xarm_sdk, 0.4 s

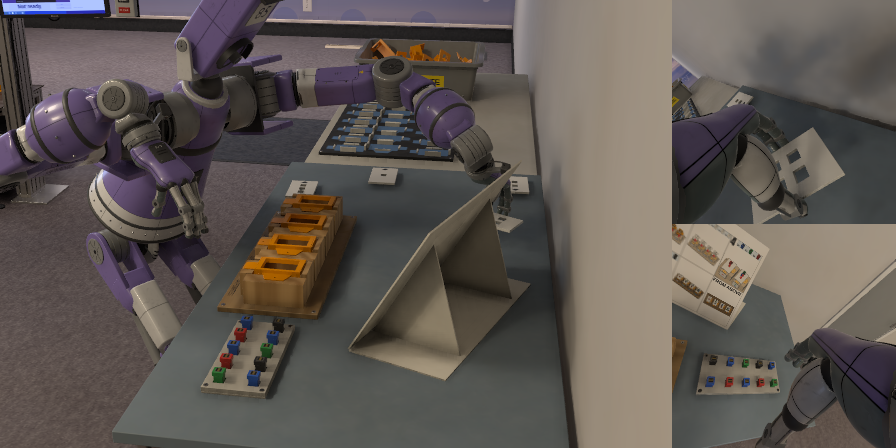R 432 -360 248, 0 0 -100, 100 0 0, 96, tips 15 -12 123, 21 106 124, 4 106 125, -13 107 122. L 611 400 57, 0 0 -100, 8 -100 0, 66, tips 15 -3 125, 23 -84 126, 7 -84 125, -10 -41 59. Base. Camera 1564 -1265 843, -60 70 -39, 76 65 0
right.set_servo_cartesian([431.6, -360.1, 247.6, -179.9, 0.0, 89.8])
right.set_gripper_position(850)
right.move_thumb(15.0, -12.0, 123.1)
right.move_index(21.1, 105.7, 124.2)
right.move_middle(4.0, 106.4, 125.3)
right.move_ring(-12.5, 106.8, 121.6)
left.set_servo_cartesian([610.8, 400.0, 57.4, 179.8, 0.0, 4.4])
left.set_gripper_position(586)
left.move_thumb(15.0, -2.7, 124.9)
left.move_index(23.2, -84.0, 125.6)
left.move_middle(6.6, -83.7, 124.9)
left.move_ring(-10.0, -40.7, 58.7)
base.move(0.0, 0.0, 0.0)

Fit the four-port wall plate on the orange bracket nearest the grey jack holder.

right.set_servo_cartesian([431.5, -360.2, 247.6, -179.9, 0.0, 89.8])
right.move_thumb(14.9, -11.9, 123.1)
right.move_index(21.1, 105.6, 124.3)
right.move_middle(3.9, 106.2, 125.3)
right.move_ring(-12.6, 106.7, 121.6)
left.set_servo_cartesian([608.3, 392.9, 89.5, 179.8, 0.0, 2.4])
left.set_gripper_position(453)
left.move_thumb(15.1, -11.2, 125.5)
left.move_index(22.9, -80.9, 125.6)
left.move_middle(6.5, -79.0, 124.3)
left.move_ring(-10.0, -42.3, 55.8)
base.move(0.0, -0.1, 0.0)
